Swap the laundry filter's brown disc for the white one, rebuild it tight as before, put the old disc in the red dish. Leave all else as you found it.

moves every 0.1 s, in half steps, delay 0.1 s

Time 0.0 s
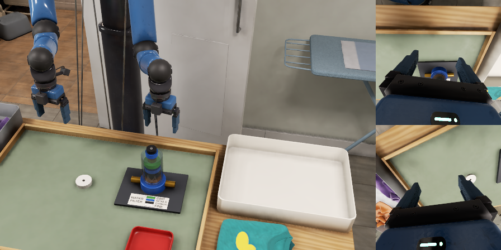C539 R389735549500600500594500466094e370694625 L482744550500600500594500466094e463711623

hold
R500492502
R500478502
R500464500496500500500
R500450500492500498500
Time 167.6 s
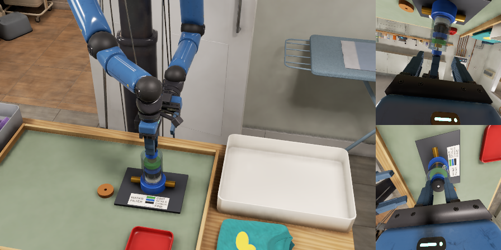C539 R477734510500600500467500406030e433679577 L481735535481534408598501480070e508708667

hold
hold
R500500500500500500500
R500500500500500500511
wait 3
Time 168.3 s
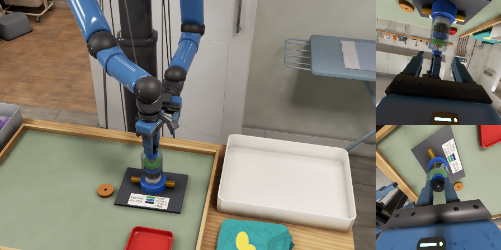C539 R477734510500600500458500409030e433679577 L481735535481534408598501480070e508708667

hold
hold
R500498500500492500500
R500498500500454500500
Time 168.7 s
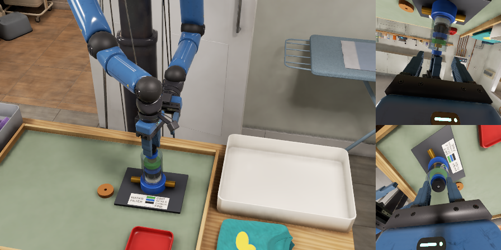C539 R477734510500600500459500409041e433679576 L481735535481534408598501480070e508708667

R500500500500414500500
R500500500500394500500
R500500502500390500500
R500500502500392500500
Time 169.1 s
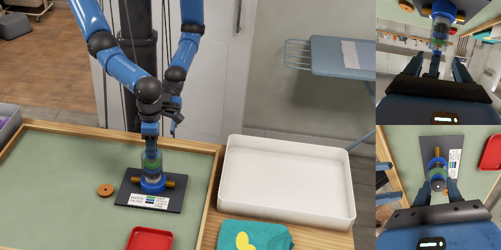C539 R477734509500600500523500403041e433679577 L481735535481534408598501480070e508708667

R500500500500392500500
R500498500500390500500
R500498500500390500500
R498500500500392500500
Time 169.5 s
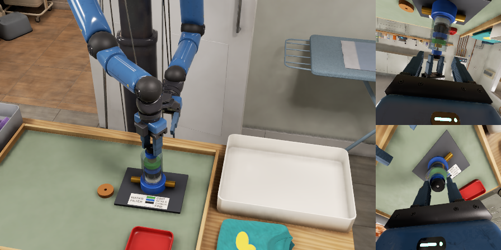C539 R477734510500600500588500452041e433680577 L481735535481534408598501480070e508708667

R498500500500392500500
R500500500500390502500
R500500502500390502500
R500500502500392500500
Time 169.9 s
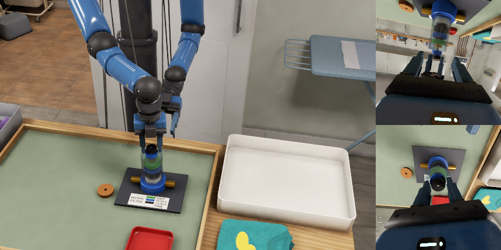C539 R477734510500600500595500533041e433680577 L481735535481534408598501480070e508708667

R500500500500392500500
R500498500500390500500
R500498500500390500500
R498500500500392502500
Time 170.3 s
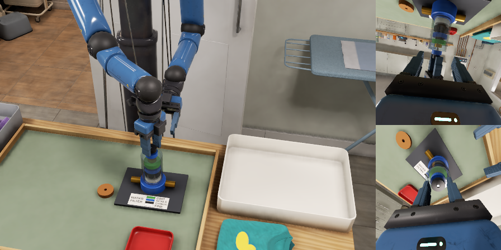C539 R477734510501600500539500592041e433680577 L481735535481534408598501480070e508708667

R500500500500392502500
R500500502500392500500
R500500502500390500500
R500500500500390500500
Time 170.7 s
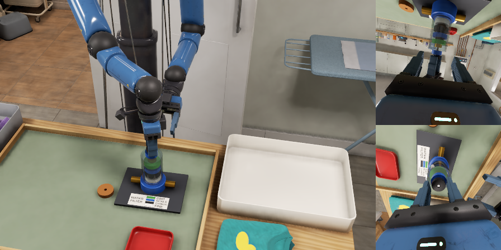C539 R477734510500600500458500591041e433680577 L482735535481534408598501480070e508708667

R500498500500392500500
R500498500500392500500
R500500500500398500500
R500500500500436500500
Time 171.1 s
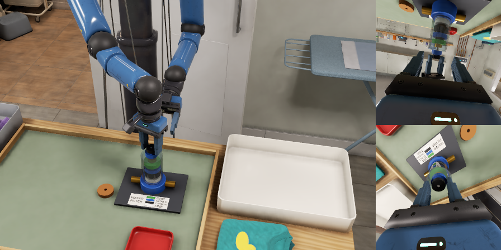C539 R477734510500600500405500531041e433680577 L481735535481534408598501480070e508708667

hold
hold
hold
R500500500500500500460
hold
